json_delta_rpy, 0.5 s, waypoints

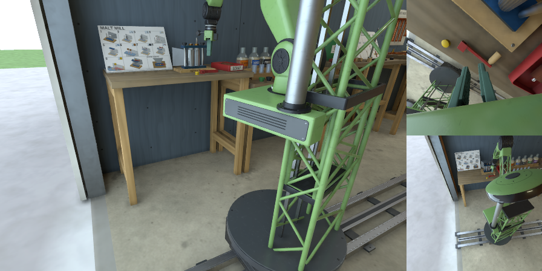R 737 -192 899, -1 6 -100, 60 -80 -5, 19. Base. Camera -367 773 1018, 70 -59 -40, -64 -77 1

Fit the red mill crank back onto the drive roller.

{"arm": {"position": {"x": 6.7, "y": -26.2, "z": -17.1}, "rotation": {"roll": -2.2, "pitch": 2.6, "yaw": -24.9}, "grip": 0.27}, "base": {"forward": 0.1, "left": 0.2, "turn_left": 0.0}}
